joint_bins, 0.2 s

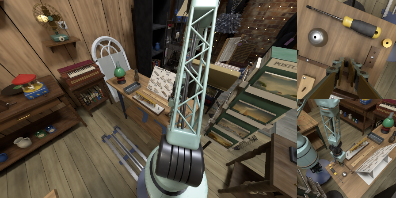R joints 62 46 140 0 -6 105, 260 -437 804, 0 0 -100, -22 98 0, 14. Torso joints 165. Base. Camera 35 149 1598, 48 -53 -70, -74 -67 0

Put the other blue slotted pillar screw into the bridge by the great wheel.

128 128 128 128 128 128 0 128 128 128 128
